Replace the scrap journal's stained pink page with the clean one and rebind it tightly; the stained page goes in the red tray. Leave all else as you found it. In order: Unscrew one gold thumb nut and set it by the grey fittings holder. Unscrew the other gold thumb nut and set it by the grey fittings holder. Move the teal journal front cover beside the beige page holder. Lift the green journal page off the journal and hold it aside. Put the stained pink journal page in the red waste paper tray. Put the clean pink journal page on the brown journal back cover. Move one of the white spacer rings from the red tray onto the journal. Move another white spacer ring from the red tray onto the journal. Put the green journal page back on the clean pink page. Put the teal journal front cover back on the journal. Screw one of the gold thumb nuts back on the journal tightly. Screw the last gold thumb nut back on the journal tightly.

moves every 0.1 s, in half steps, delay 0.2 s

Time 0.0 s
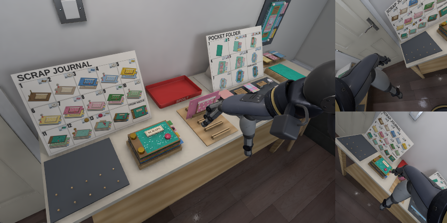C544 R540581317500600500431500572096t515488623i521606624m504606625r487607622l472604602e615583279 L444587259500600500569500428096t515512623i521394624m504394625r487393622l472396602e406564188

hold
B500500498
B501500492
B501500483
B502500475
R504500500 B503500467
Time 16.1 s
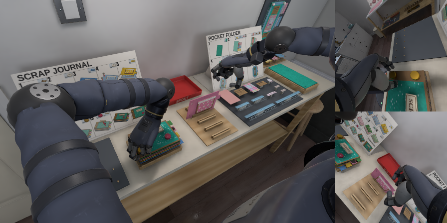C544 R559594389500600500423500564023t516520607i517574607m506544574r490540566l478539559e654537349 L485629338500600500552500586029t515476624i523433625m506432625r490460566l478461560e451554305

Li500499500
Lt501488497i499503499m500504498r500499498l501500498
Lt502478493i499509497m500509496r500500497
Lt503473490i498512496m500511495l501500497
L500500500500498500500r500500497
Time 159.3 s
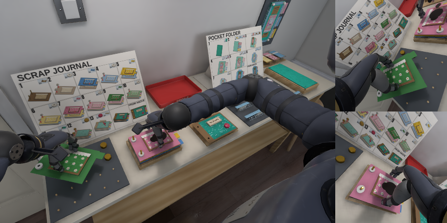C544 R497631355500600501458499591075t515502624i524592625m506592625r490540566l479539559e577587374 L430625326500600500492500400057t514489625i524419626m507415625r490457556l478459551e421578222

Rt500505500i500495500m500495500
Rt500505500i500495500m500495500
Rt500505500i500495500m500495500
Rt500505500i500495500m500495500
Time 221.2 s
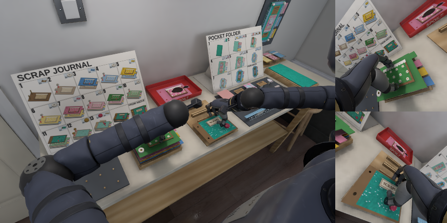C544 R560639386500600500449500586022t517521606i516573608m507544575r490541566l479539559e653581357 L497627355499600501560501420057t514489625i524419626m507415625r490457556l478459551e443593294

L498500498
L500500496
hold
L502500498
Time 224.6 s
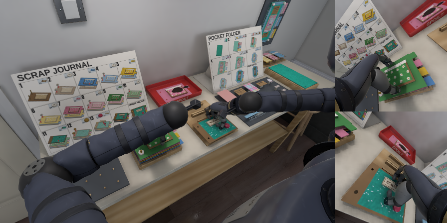C544 R559643385500600500448500585022t517521606i517573608m507544575r490541566l479539559e652582357 L496627355500600501559501419075t515498625i524409626m506408625r490459566l478461558e442593293

Ri500500499 L435468472500532500500l500500501
L414484461498546500500
L402498458498556498500
R500500500 L400510460498560498500
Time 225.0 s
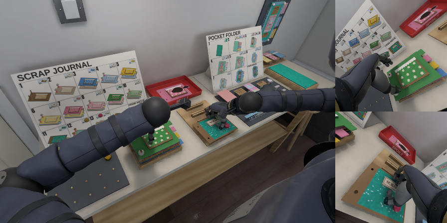C544 R559644385500600499448501585022t517521606i517573607m507544575r490541566l479539559e652582357 L483620349499600500539501408074t515498625i524409626m506408625r490460566l479461559e430587277

L404520462498560498500
L411536471500556498500
Ri500500501 L422552480500550498500
L443560491500538498500e496500451
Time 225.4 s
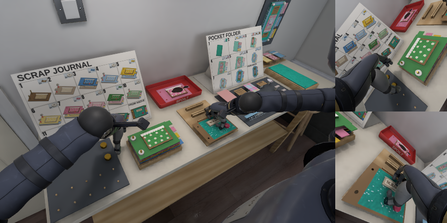C544 R559644385500600500448500585022t517521606i517573607m507544575r490541566l479539559e652582357 L463625341501600499497499400074t515498625i524409626m506408625r490460566l479461559e420584249

R500500500 L462560495498526498500
L480544498498514500500
L492526499500506500500
L498510500
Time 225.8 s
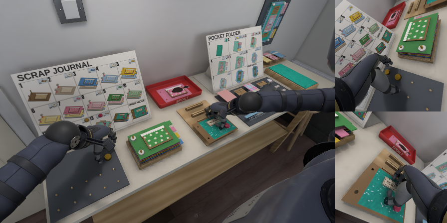C544 R559644385500600500448500585022t517521606i517573608m507544575r490541566l479539559e652582357 L454636340502600498476499403074t515498625i524409626m506408625r490460566l479461559e420585242

hold
L500500500
Ri500500499
Rt500504500i500495500 Lt500497500i500502500m500504500
Rt500505500 Lt500489500i500510500m500512500
Lt500489500m500512500
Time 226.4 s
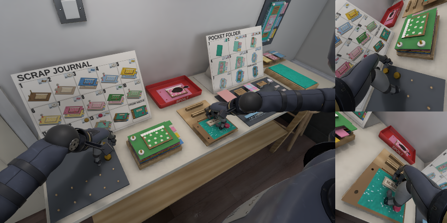C544 R559644385500600500448500585022t517521606i517572607m507544575r490541566l479539559e652582357 L454638340502600499475499403074t515498625i524409626m506408625r490460566l479461559e420586242

Rt500503500i500495500 Lt500490500i500510500m500512500
Ri500495500 Lt500490500i500510500m500505500
Rt501502500i501495500 Lt500497500i500505500m500505500
Rt500498500i500499500 Lt500498500i500505500m500503500
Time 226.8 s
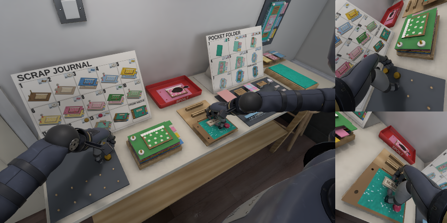C544 R559644385500600500448501585014t517526607i517566608m507544575r490541566l479539559e652582357 L454638340502600499475499403050t515486625i524420626m506422626r490460566l479461559e420586242

Rt500502498i500497498m500500499r500500499l500500499 Lm500501500
Rt500505498i501495497m500500497r500500497l500500497 Lt500495499i500505499m500502499r500500499l500500499
Rt500507497i501493496l501500497 Lt500497500i500501500m500501500r499500500l501500500
Ri501494497m500500497r500500497 Lt500498500r499500500
Rt501507498i502491497m500500497r500500497l501501497 Li500498500r500500501l500500501
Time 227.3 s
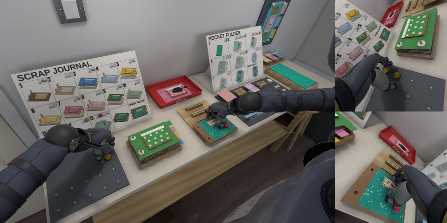C544 R559644385500600500448501585012t517527606i518564607m507544573r490541564l479539558e652582357 L454638340502600499475499403039t515481624i524428625m506426625r490460566l479461559e420586242

Rm500500497 Lr501500500
Rm500500497r500500497
Ri501491496m500500497r500500497l500500498 L500502500
L500504500
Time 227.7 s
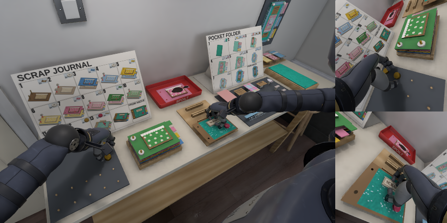C544 R560643385500600500448500585011t518528606i518564608m507544569r491540561l479540554e652582357 L454638340502600499475499403038t515480625i524427625m506427625r490460566l478461560e420586242

Rt500507497m500500497r499501497l500500498 L500508500
L500516502
R500500500m500500497l500501499 L500522502
R500494500 L500522502
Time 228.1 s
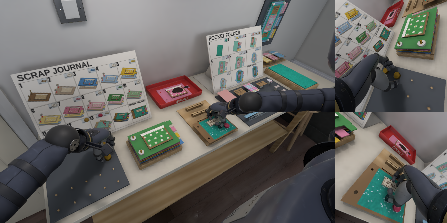C544 R559643385500600500447501585011t517528607i518564608m507544566r490541557l479540552e652582357 L454639340502600499475499403039t515480625i524427625m506427625r491460566l479461560e420586242

R500488500m500501498r500502499 L500520500
R496476498l500501499 L500514500
R491466493502502500500
R477456487
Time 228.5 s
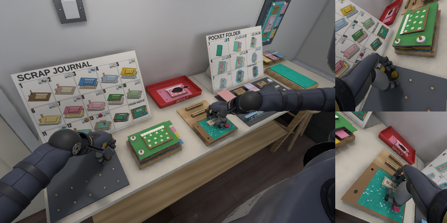C544 R559642385500600499448501585011t518528607i518564608m507544563r490542556l479541551e652581357 L454644340502600499475499403038t515480625i524427625m506427625r491460566l479461560e421588242

R462452483500502500500e466496528
R442454477
R425458471500502498500
R409468467
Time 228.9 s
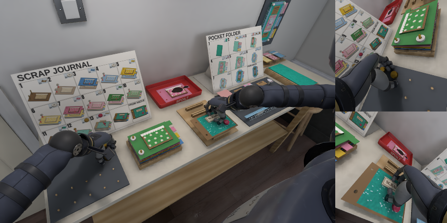C544 R553632382500600500449500586012t518528607i518564608m507545563r490543556l478542551e646581363 L454644340501600499475499403038t515480625i524427625m506427625r491460566l479461560e421588242

R401476466
R397486465e380516544 L500502500m500499500
R395494465e377514534
R396500463e376512523
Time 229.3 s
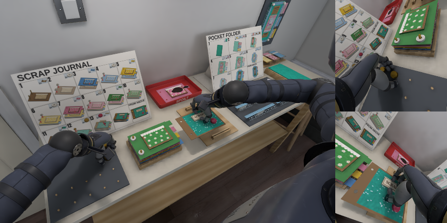C544 R534626375501600500449500586012t518528607i518564608m507545563r490543556l478542551e622586374 L454644340502600499475499403038t515480625i524427625m506427625r491460566l479461560e421588242

R398500463
R405500468
R415500472
R438500478 Lm500499501
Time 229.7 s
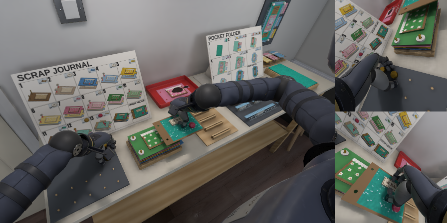C544 R512626368501600500449500586012t518528607i518564608m507545563r490543556l478542551e596588376 L454644340502600499475499403038t515480625i524426625m506427625r491460566l479461560e421588242

R461500487
R482500496 Li500501500
R496500500500500502500
hold
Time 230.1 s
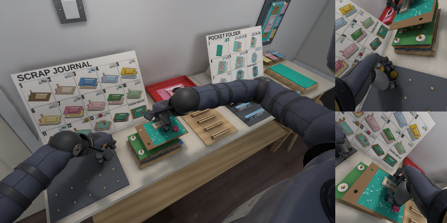C544 R500626364501600500449500586012t518528607i518564608m507545563r490543556l478542551e586589375 L454644340502600499475499403038t515480625i524426625m506427625r491460566l479461560e421588242

hold
Li500499500
Lm500498501
R496502498
R491504495498498500500
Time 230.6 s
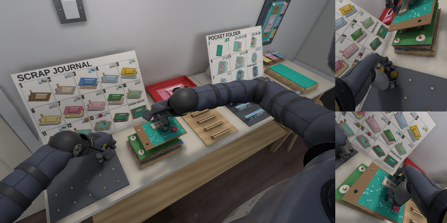C544 R500626364500600500449500586012t518528607i518564608m507545563r490543556l478542551e586589375 L454644340502600499475499403038t515480625i524427625m506427625r491460566l479461560e421588242

R483508490
R477512487496498498500
R477512487e476500495
R483510490498498500500e482498496
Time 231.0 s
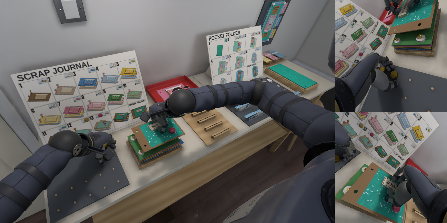C544 R497628362501600499448502586012t518528607i518564608m507545563r490543556l478542551e583590374 L454644340501600499475499403038t515480625i524426625m506427625r491460566l479461560e421588242

R491510495
R496512498
R500514500
R500514500
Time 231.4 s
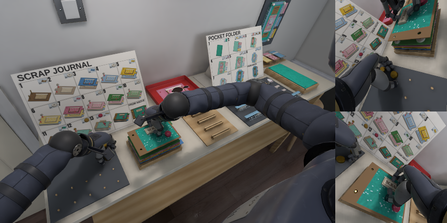C544 R494630360501600498448502585012t518528607i518564608m507545563r490543556l478542551e580591374 L454644340502600499475499403038t515480625i524426625m506427625r491460566l479461560e421588242

R500512500
R500508500
Lm500498500
hold
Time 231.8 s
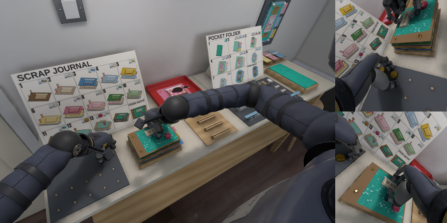C544 R495633360501600498448503585012t518528607i518564608m507545563r490543556l478542551e581592373 L454644340502600499475499403038t515480625i524426625m506427625r491460566l479461560e421588242

hold
R500500500t500503498i501495498 L500502500t500491500i500508500m500508501
Rt499500500i500499500 Lt500488500i500512500m500511500
R500502500t500498500i500501500 Lt500495500i500506500m500506500
Rt500497501i500503500 Lt500494499i499503499m500503499r500500499l500500499
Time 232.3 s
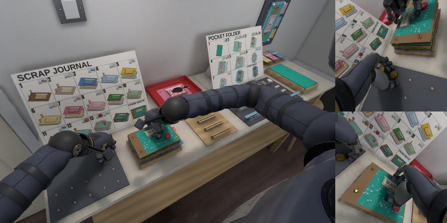C544 R495633360501600498448502585012t518528607i518564608m507545563r490543556l478542551e581592373 L454644340502600499475499403026t515474625i524433626m506432626r491460566l479461560e421588242

Rt500496500i500504500 Lt501491498i499503499m500503499r500500497l501500497
Rt499492501i499508499m500499503r500499502l500499501 Li499504499m500503499
Rt499495499m500499507r500497503l501498505 Lr500500497l501499497
Rm500499508r500498506l500499504 Li500506499m500502499r500500497l501500497
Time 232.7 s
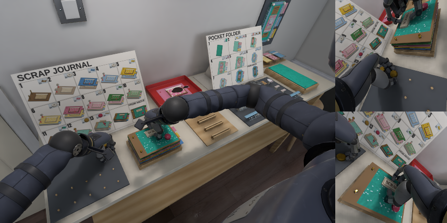C544 R495633360501600498448502585019t517523607i517569608m507545563r490543556l478541551e581592373 L454644340502600499475499403019t515469624i524434625m506436625r491460564l479461557e421588242

Rm500499507r500499504l501498504 L500502500
Rm500500505l500499504 Lr499500497l500500498
Rr500500502l501499504 Lt500492498m500502500r499500497l500500498
R500502500r500500502l500501503
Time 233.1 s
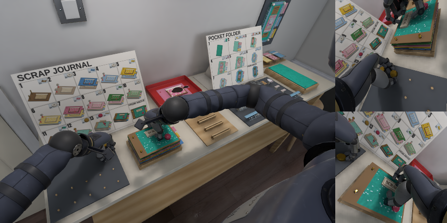C544 R495633360501600498448503585023t517520607i517574608m507543572r490541562l479539556e581592373 L453644340502600499475499403019t515470624i524435625m506437624r491460561l479461555e421588242

Rr500500502l501500502 Lr500499497l500499498
R500502500r500500502l500500501
Rr500500502
R500498500r500500502 Lt501492498m500503499r500499499l500499499
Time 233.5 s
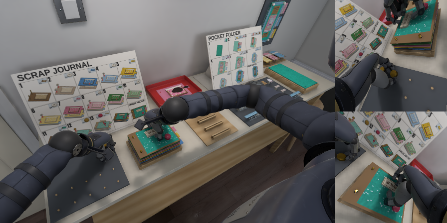C544 R495633360501600498448502585024t517520606i517574608m507544574r490540564l479539560e581593373 L453644340502600499475499403018t515469624i524435625m506437625r490459557l479460552e421588242

R500490500
R502480500
R507468505 Lr500498499
R519456510500498500500
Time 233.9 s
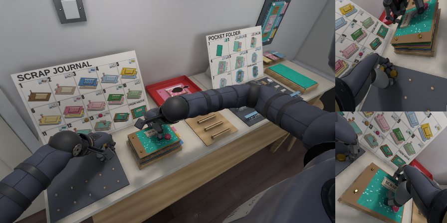C544 R495631360501600498448502585024t517520606i517574608m507544574r490540566l478539560e581592373 L453644340502600499475499403018t515469624i524435625m506437625r490459557l478459551e421588242

R534450518500496500500
R553448529500494500500e558468517
R570454537500492500500e583468516
R582462542500488500500 L500500500
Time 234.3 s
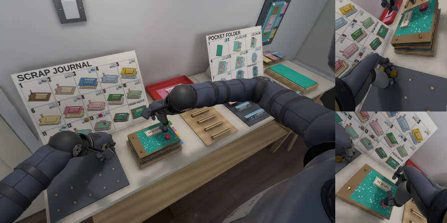C544 R502621364501600498445502584024t517520606i517574608m507544574r490540566l478539560e588587376 L453644340502600499475499403018t515469624i524435625m506437625r490457556l478459551e421588242

R589468545500486500500 L502492500500498500500
R591470545500486500500 L502482500500492500500t502494499m500502500
R591470545502488500500 L506464499500480502500t502495499i499504499m500501500r499500501l500500501
R589470545502488500500 L512448497500464502500
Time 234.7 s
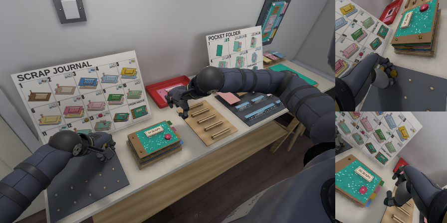C544 R520614374501600499438502578024t517520606i517574608m507544574r490540566l478539560e612582377 L454642340502600499478499402018t515469624i524435625m506437625r490457556l478459551e421588242

R586470543500488500500 L519438496502448502500t501494498r500501502
R578474538500488500500e595474465 L525440497502434502500t501493498i499505499m500502499
R561480530500490500500 L529452497500424502500t501492498r501500500
R542486521500494500500 L533468496500418502500r500499499e511510578
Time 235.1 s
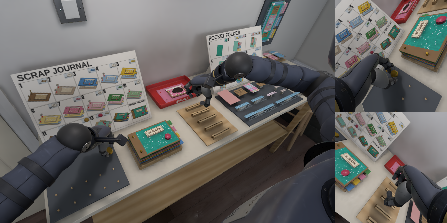C544 R538608383500600500431501572024t517520606i517574608m507544574r490540566l478539560e634577370 L457630339501600500514500401019t516470624i524435625m507437625r490458558l478459552e420586245

R522492515 L533480496500416502500l501500499e521514595
L535486496498416500500r499499499e531518607
L537490496498418500500t500492498e537508609
L537492494498424502500e534474605
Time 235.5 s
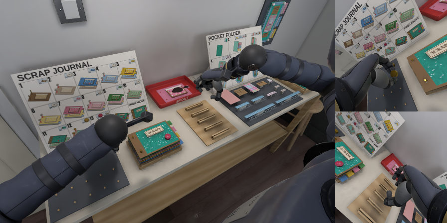C544 R544606386500600500429500570024t517520606i517574608m507544574r490540566l478539560e640575367 L464625339501600500568500427018t516469624i524435626m507437625r490457557l478459551e424589263

L539494495498428502500e530418602
L543496493498426500500e540376604
L547498492496424500500e551382597
Re500496500 L550502490496432502500e559416582
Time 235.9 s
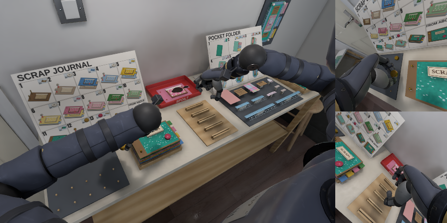C544 R544606386501600500429501570024t517520606i517574608m507544574r490540566l478539560e640576367 L473624338501600501596499473018t515469624i524435626m507437625r490457556l479459551e431575284

L547506492498444502500e553448563
L535506492498460500500e539468541
L523502495498476498500e525472523
L510502497498490498500t501493499r500500499e515486512
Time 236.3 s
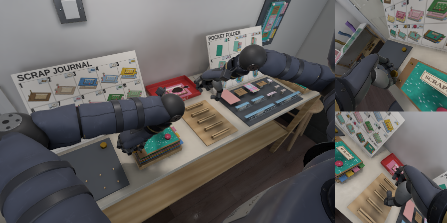C544 R544606386501600500429501570024t517520606i517574608m507544574r490540566l478539560e640575367 L482625336500600501599500514018t515469624i524435626m507437625r490457556l479459551e442562298

Lt501495499i499504499r500501500e504494502
Lr500501501l500500501
hold
Lr500500501
